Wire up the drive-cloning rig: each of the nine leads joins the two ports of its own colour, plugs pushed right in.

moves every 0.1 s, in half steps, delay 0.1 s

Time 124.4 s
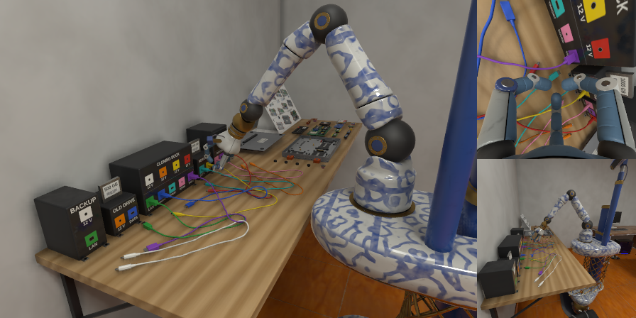C520 R473600512446582520488469594018t500483633i515509633m485509632e558491479

R520544494494472482500
R514550497495474485500
R509542501495482490500
R505528499495488492500
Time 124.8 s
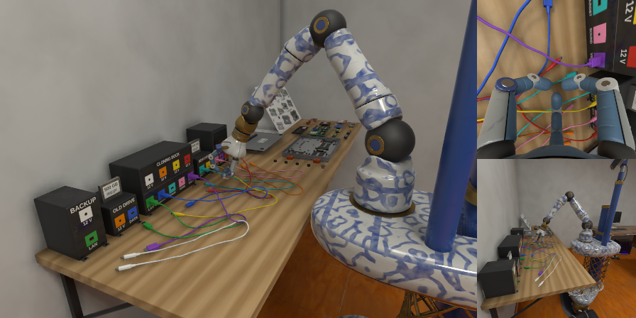C520 R479608509454589507465476591018t500483633i515509633m485509632e558494485

R502514501
hold
hold
hold
hold
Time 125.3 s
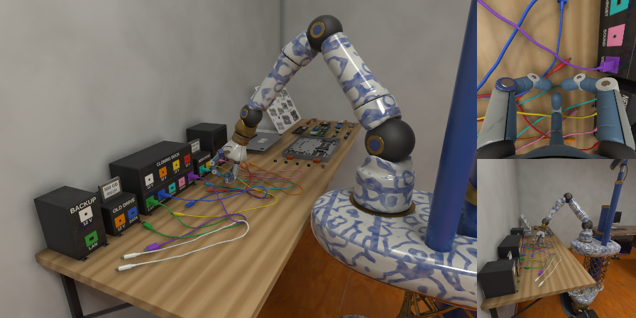C520 R480611509457590503460479589018t500483633i515509633m486509632e557496488

R495516501
R488528500501500503500
R485536498500500504500
R486540496500500504500
